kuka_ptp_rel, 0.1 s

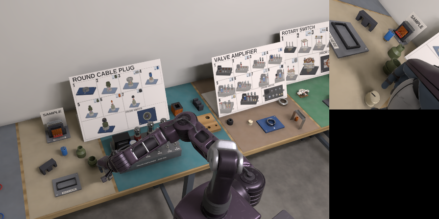R joints 86 11 -110 90 44 -63 91, 545 67 37, 3 2 -100, 99 12 3, 23, tips 12 15 104, 12 64 105, 5 37 62, -8 34 55, -17 33 50. Torso joints 679. Base. Camera -204 381 1162, 56 -45 -69, -60 -80 4

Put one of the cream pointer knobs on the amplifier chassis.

PTP_REL {A1 -0.77, A2 -0.56, A3 0.00, A4 -1.29, A5 0.34, A6 0.10, A7 -0.13}
GRIP(17.9)
SET_thumb({thumb_x 0.2, thumb_y 5.2, thumb_z 0.0})
SET_index({index_x 0.0, index_y -5.1, index_z 0.0})
